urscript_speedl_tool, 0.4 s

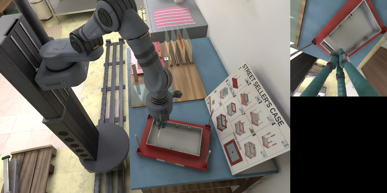R -4 734 423, 0 100 0, 96 0 -28, 7. Base. Camera 875, -8 77 63, 99 10 0

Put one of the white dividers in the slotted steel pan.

speedl(in_tool([-0.005, 0.000, 0.050, 0.00, 0.00, 0.00]), a=5)
rq_move(254)
set_base([0.000, -0.001, -0.001])
